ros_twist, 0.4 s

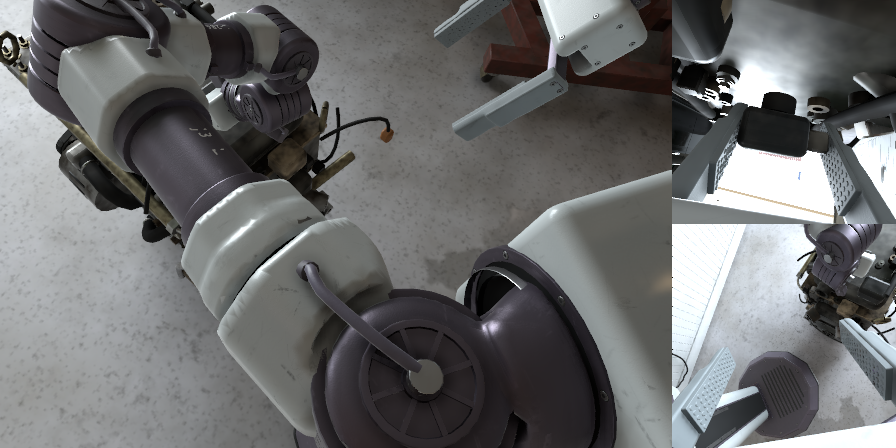R 319 37 1057, 11 61 -78, 96 -28 -8, 104. L 616 253 726, 65 34 -68, -46 89 0, 67. Camera 78 272 1416, 34 -20 -92, -32 -94 8

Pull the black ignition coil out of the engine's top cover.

right_twist: {linear: {x: 0.000, y: 0.000, z: 0.000}, angular: {x: 0.00, y: 0.00, z: 0.00}}
right_gripper: {position: 0.104}
left_twist: {linear: {x: 0.000, y: 0.001, z: 0.003}, angular: {x: 0.00, y: 0.00, z: 0.00}}
left_gripper: {position: 0.057}
